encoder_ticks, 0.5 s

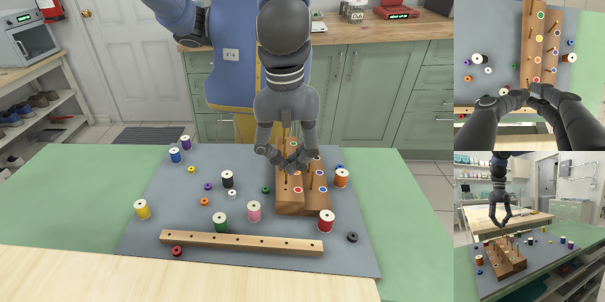R joints 127 0 -111 94 -61 39 88, 661 230 157, -7 7 -100, -17 98 8, 0, tips 0 -11 176, 15 8 178, -15 5 176. Torso joints 482. Camera 1080 272 509, -73 -30 -61, -32 94 -9
3496,2047,786,3121,1355,2492,3054,0,0,-11,176,15,8,178,-15,5,176,482

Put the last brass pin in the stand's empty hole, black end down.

3484,2047,780,3135,1368,2473,3066,0,0,-7,174,15,4,176,-15,4,176,482
